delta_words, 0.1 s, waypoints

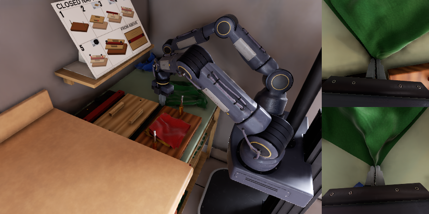R 24 665 1149, -14 98 17, -79 -1 -61, 2. L 16 667 900, 0 100 0, 72 0 -69, 2. Base. Camera 680, 1 61 79, 100 -1 0

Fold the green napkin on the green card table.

R right 8 up 12 tipaway 0 close 1 L right 4 up 13 away 2 tipaway 0 close 1 B500500500
